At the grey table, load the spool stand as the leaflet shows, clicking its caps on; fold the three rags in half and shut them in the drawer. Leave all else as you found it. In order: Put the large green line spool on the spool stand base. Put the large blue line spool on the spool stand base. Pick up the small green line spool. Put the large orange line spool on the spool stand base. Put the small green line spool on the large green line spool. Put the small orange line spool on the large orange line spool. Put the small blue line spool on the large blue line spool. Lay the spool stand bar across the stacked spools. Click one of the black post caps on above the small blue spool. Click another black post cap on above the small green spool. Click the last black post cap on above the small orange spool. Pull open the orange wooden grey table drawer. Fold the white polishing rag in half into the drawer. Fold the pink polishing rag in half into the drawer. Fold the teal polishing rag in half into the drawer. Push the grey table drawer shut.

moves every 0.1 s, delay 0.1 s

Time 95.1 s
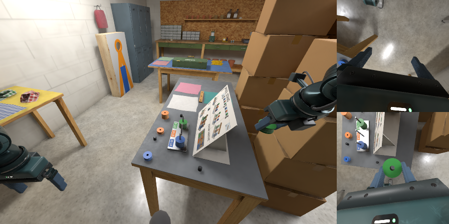C536 R580572328497591542600500506045e633539252 L405607296500600501400500494110e367531234 E497535

B502525476
B502526475
B502527474
B502528473
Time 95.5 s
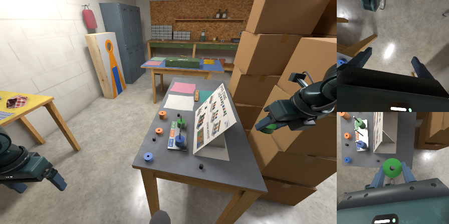C536 R580572328498591542600500506045e634539252 L405607296500600501400500494110e367531234 E497535

B502530472
B503531471
B503531471
B503531470
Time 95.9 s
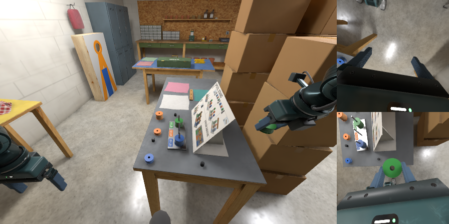C536 R580572328498591542600500506045e635539254 L405607296500600501400500494110e368532233 E497535

B503532469
B503534468
B503535467
B503535467
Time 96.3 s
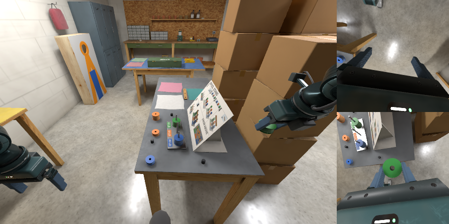C536 R580572328497591542600500506045e634539254 L405607296500600501400500494110e368532233 E497535

B503535466
B503537465
B503537464
B503538464
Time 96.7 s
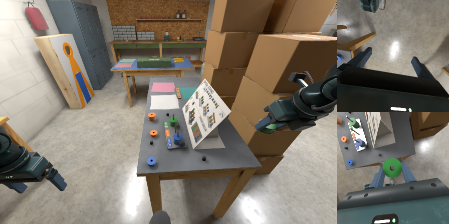C536 R580572328498591542600500506045e634539253 L405607296500600501400500494110e368531233 E497535

B504538463
B504540462
B504540462
B503540462
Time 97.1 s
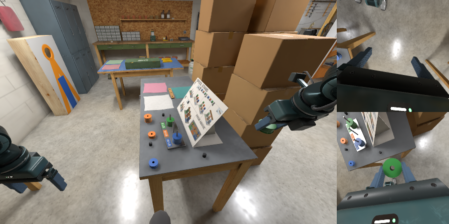C536 R580572328498591542600500506045e633539252 L405607296500600501400500494110e366531235 E497535

B504540462
B504541461
B504542461
B504542460
